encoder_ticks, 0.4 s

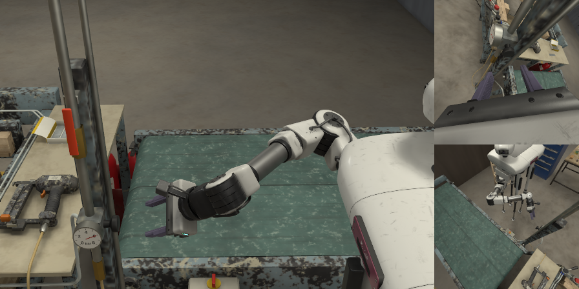R joints -21 108 -78 119 -123 83 38, 366 562 380, 39 72 -58, 81 3 58, 58. Torso joints 633. Camera -546 418 1117, 86 0 -52, -1 -100 -1
1806,3275,1156,3405,646,2993,2483,58,633

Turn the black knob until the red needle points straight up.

1793,3275,1144,3383,635,2984,2475,58,633
